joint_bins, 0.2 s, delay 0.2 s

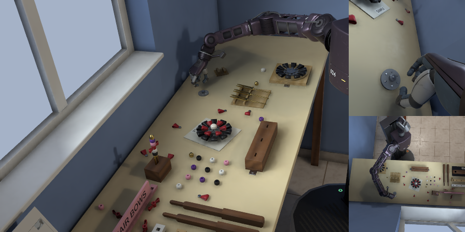R joints 45 75 -52 68 109 -52 -46, 483 -481 35, 0 1 -100, 91 41 0, 16, tips 14 20 91, 14 59 92, 5 37 63, -8 33 56, -18 33 50. Torso joints 627. Base. Camera 946 1152 1021, -16 -82 -55, -95 28 -13

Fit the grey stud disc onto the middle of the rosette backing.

125 128 127 132 127 132 131 50 128 128 128 128 128 128 128 128 128 128 128 128 128 128 128 128 128 128 128
